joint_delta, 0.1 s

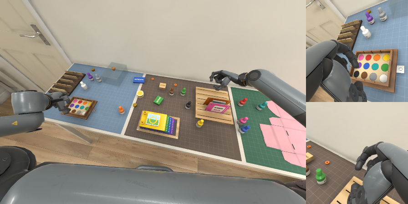R joints 21 72 -29 97 99 -38 9, 607 -309 141, -1 54 -84, 99 14 8, 16, tips 17 24 107, 26 68 109, 6 44 75, -13 41 66. L joints 57 122 -106 134 18 -36 106, 402 467 131, -1 -1 -100, -85 -53 1, 15, tips 18 -24 107, 26 -68 109, 6 -44 75, -13 -40 66. Torso joints 698. Base. Head 4 56. Camera 121 7 640, 56 4 -83, 7 -100 0

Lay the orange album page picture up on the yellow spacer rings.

R497501504498506498494501t500500500i500501500m500500500r500500500 L501498503502504495498501t500500500i500501500m500500500r500500500 B500500451
